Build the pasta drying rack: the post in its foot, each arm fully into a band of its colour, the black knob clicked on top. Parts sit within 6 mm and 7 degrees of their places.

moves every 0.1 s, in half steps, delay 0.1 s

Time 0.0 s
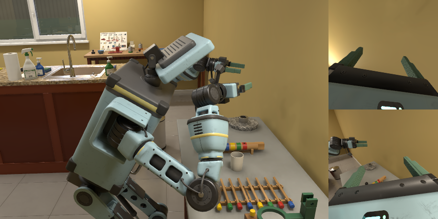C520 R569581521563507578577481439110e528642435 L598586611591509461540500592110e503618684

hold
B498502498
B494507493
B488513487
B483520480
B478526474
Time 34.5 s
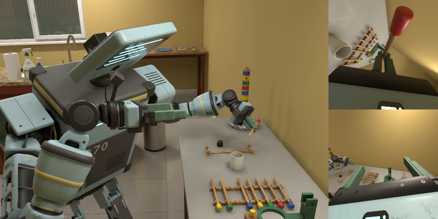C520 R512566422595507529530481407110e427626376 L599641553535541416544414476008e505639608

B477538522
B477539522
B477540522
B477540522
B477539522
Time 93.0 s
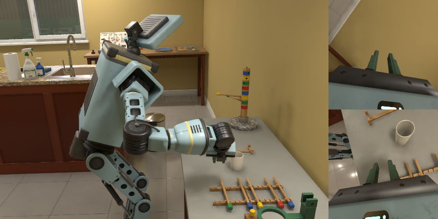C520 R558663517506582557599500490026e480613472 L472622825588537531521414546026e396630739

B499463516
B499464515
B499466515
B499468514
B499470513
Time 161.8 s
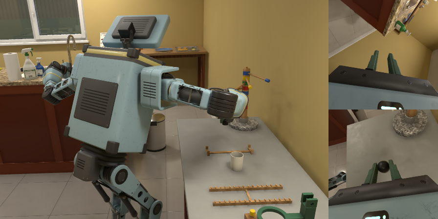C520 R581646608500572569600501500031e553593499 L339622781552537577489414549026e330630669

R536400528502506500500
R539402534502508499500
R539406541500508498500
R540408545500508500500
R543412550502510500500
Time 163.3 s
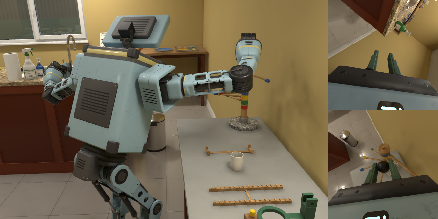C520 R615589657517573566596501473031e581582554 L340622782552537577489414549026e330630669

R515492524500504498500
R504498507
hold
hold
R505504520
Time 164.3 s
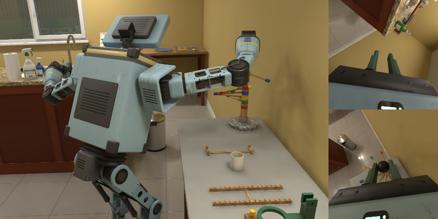C520 R619591670519573566596500472031e582581568 L339622782552537577489414549026e330630669

R502516500
R500514500
R500510500
hold
hold
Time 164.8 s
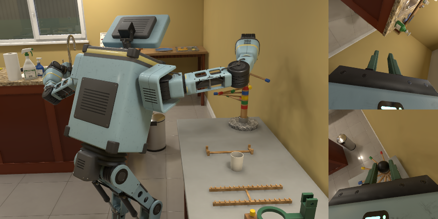C520 R619593670519573566596500472031e582582567 L340622781552537577489414549026e330630669

hold
R500508500
R500516500
R500522500
R500528500
R502530500
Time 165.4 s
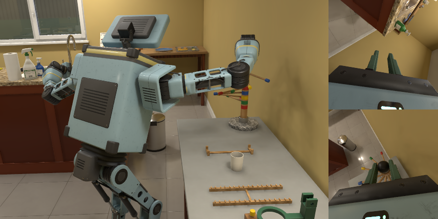C520 R619594670520571567596500472031e582583566 L339622781552537577489414549026e330630669

R504528501
R504518501
R504508501
R504498501e498486508
R502490500
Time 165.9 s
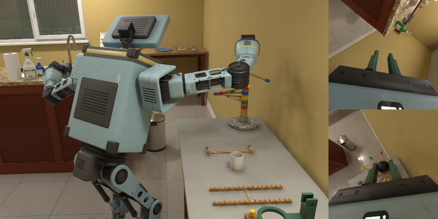C520 R619594670519573566596500472031e582582567 L339622781552537577489414549026e330630669

R500488500
R498490500
hold
hold
hold
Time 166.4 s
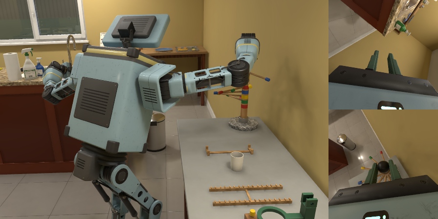C520 R619593670519573566596500472031e582581567 L340622782552537577489414549026e330630669

R500498500500504500500
R500500500500506500500
R498504500
R499508498500502500529
R500506498500502500500
hold
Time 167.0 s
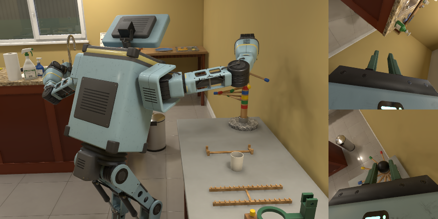C520 R619594670522573565595500468045e582582567 L340622782552537577489414549026e330630669

hold
hold
hold
hold
hold
R495486486
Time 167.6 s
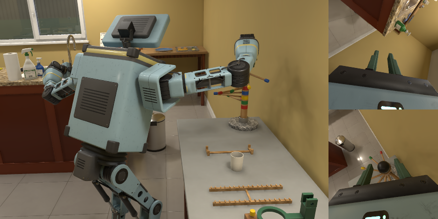C520 R619594670521573565595500468060e582582567 L339622782552537577489414549026e330630669

R490472473
R487464460
R486470451
R480482439
R476494430
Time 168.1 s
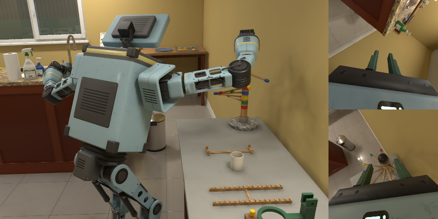C520 R615587656522573565595500468060e581581557 L339622782552537577489414549026e330630669

R473498419
R470498414
R472500417
R474500423
R479502437
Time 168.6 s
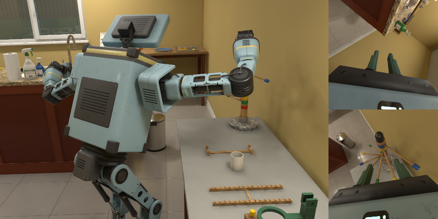C520 R608586636522573565595500468060e577585536 L339622781552537577489414549026e330630669

R486500455
R493500478
hold
hold
hold
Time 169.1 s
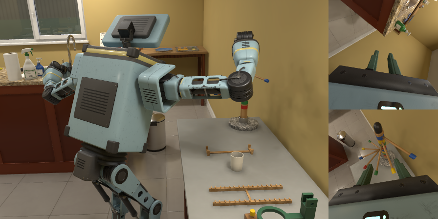C520 R606587630522573565595500468060e575586530 L339622782552537577489414549026e330630669

hold
hold
hold
hold
hold
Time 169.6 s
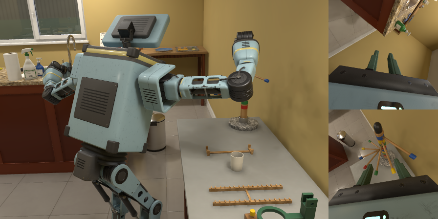C520 R606587630522573565595500468060e576586531 L340622782552537577489414549026e330630669

hold
hold
hold
hold
hold
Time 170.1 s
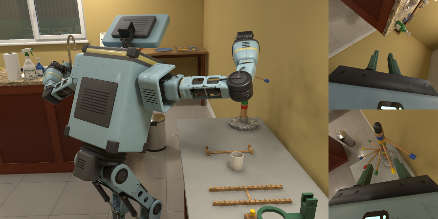C520 R606587630522573565595500468060e576586531 L339622781552537577489414549026e330630669

done
